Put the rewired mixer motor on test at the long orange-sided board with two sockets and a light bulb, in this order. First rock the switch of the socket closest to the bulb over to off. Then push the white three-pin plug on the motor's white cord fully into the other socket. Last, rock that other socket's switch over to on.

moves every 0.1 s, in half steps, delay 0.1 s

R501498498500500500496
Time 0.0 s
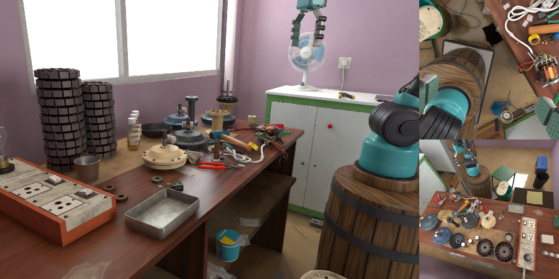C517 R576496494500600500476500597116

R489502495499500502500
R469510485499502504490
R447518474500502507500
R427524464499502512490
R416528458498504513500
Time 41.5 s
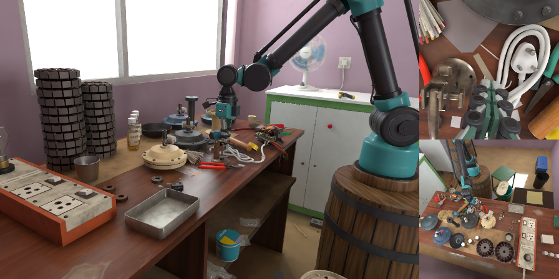C517 R518586510500600500557500582000

R504498498502536501507
R503498500502536501500
R501498498500536500500
R503498500500536500500
R504498498500536500500
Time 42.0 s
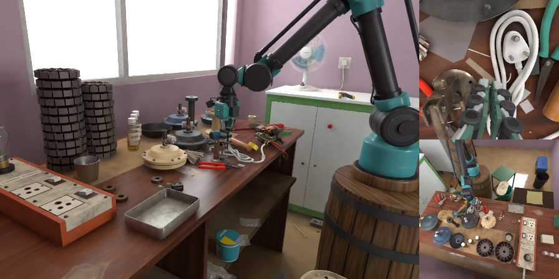C517 R518586510500600500582500558004

R504496498500536500504
R501496498500536500500
R501498498500536500500
R501498498500536500500
R503498500500536500503
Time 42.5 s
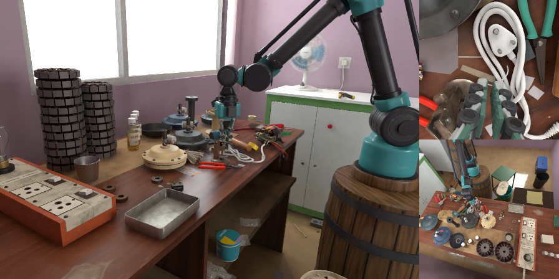C517 R518586510501600500596499527006

R503498500500536503500
R504498498500536503500
R502498497500536500500
R502498497500536500508
R502500497500534500500
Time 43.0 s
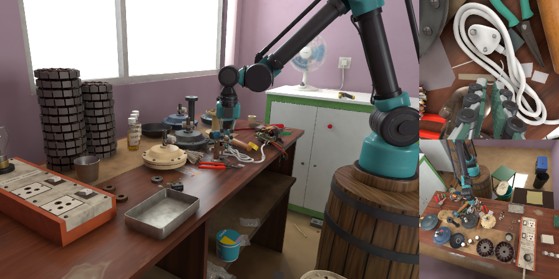C517 R519586510500600500600500496008

R502504497500534500506
R500504497500530500500
R500502497500524500500
R502504497500520500503
R502506497500514500500
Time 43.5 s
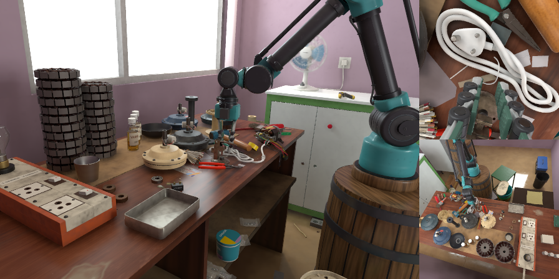C517 R519588509501600500594500467019

R501510498500508500500
R501514498
hold
R503500500
hold
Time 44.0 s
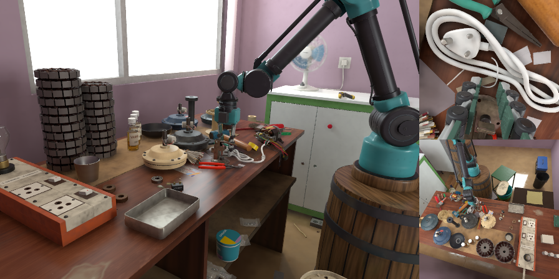C517 R519591509501600500592499460022

hold
R501500498
R501504498
R501506498
R501506498
